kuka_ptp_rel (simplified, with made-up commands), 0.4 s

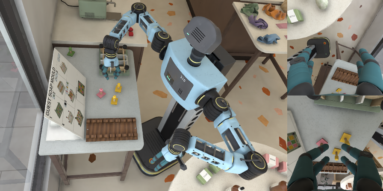R joints 95 99 -100 136 -85 75 52, 333 -298 979, 8 25 -96, -95 30 0, 29, tips 19 -23 131, 19 23 131, -19 23 131, -19 -23 131. L joints 97 84 -85 133 -82 98 46, 345 296 1050, 0 0 -100, 100 -5 0, 112, tips 19 66 131, 19 -66 131, -19 -66 131, -19 66 131. Torso joints 725. Base. Camera 746 455 2031, -40 -42 -81, -85 51 16

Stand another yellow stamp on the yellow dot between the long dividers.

R: PTP_REL {A1 -1.38, A2 -19.07, A3 -0.23, A4 -5.28, A5 2.20, A6 -1.44, A7 -9.51}
R: GRIP(29.5)
L: PTP_REL {A1 -0.67, A2 0.15, A3 0.79, A4 0.22, A5 0.01, A6 0.09, A7 0.08}
